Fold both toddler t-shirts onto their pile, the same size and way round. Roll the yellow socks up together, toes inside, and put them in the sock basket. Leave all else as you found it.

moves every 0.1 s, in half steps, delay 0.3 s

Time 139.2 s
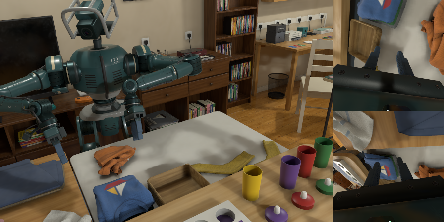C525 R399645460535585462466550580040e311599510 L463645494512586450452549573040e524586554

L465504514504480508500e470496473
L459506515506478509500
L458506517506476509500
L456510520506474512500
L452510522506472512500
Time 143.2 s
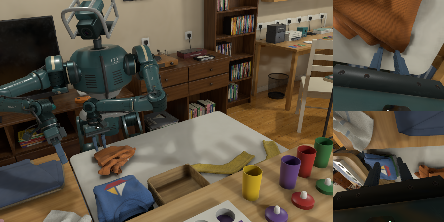C525 R399645460535585462466550580040e311599510 L412679531507599488412501453027e483620535

L505506494
L502502497
L500500500
hold
hold
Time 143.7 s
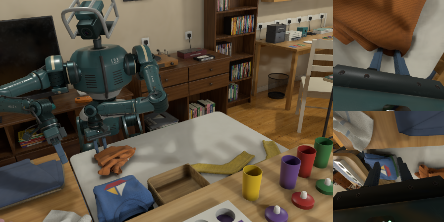C525 R399645460535585462466550580040e311599510 L413681530507599488412500453027e485621536

L500502500
L500504500
L500506500
L500506500
L501506498
L501506498
L500506500
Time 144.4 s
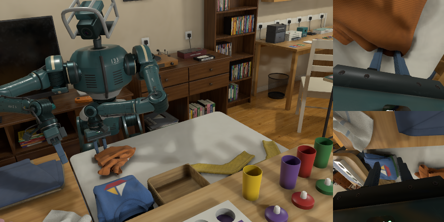C525 R399645460535585462466550580040e311599510 L413682530507599488412500453027e484621536

L500506500
hold
L501506498
hold
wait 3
L500504500500498500493
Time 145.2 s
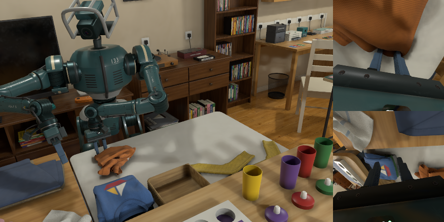C525 R399645460535585462466550580040e311599510 L413683529507599488412500453027e485621536

L497504498
L495506496501500498492
L495506496
L497506498500500500496
L495504496
L495504496500500500495
L494506495501500498495
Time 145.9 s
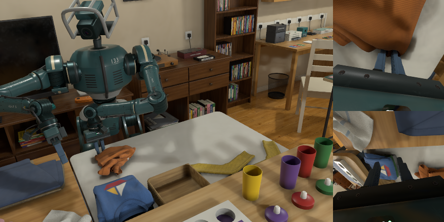C525 R399645460535585462466550580040e311599510 L412683529507599488412500452011e483622536

L495506496
L498506499500500500500
hold
hold
hold
